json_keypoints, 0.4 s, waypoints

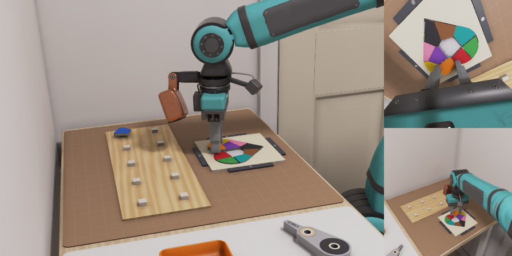R 307 -205 20, 0 0 -100, 66 75 0, 36. Camera 895 640 457, -49 -79 -36, -84 54 -5
{"arm": {"points": [306.9, -205.0, 140.0, 288.7, -226.1, 20.0, 325.5, -184.1, 20.0]}}

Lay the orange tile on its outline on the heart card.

{"arm": {"points": [307.5, -204.9, 138.7, 284.3, -231.6, 18.7, 331.0, -178.3, 18.7]}}
